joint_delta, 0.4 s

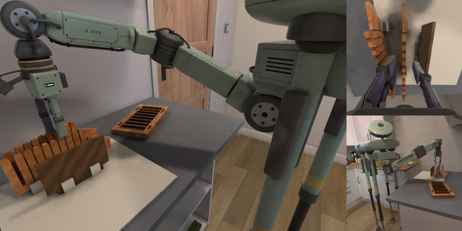R joints -22 115 -86 75 -67 99 -8, 488 509 156, 0 0 -100, -95 -30 0, 35. Torso joints 618. Base. Camera -27 477 379, 77 -48 -42, -54 -84 -2

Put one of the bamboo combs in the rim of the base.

R501497499504497495500500 B500500500
